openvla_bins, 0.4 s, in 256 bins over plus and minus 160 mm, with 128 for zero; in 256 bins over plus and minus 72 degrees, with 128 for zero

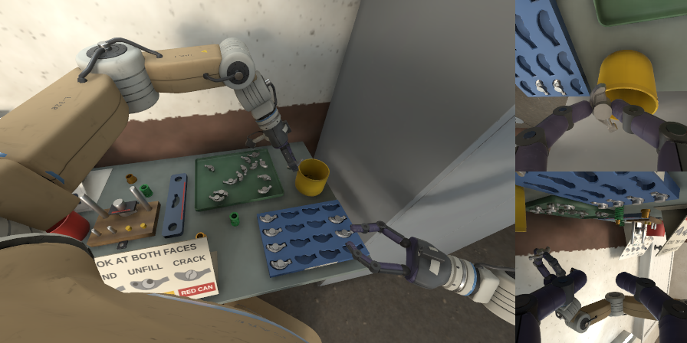R 216 146 408, -86 -24 46, -49 64 -59, 27, tips 0 -22 146, 0 22 147. L 108 -24 547, 50 67 55, -3 -62 78, 16, tips 0 16 146, 0 -16 146. Base. Head 25 47. Camera 1347, 0 -68 -73

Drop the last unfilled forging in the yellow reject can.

129 128 128 128 128 128 54 128 128 128 128 128 128 177 122 145 144 102 116 1 128 128 128 128 128 128 128 128 128 128 128
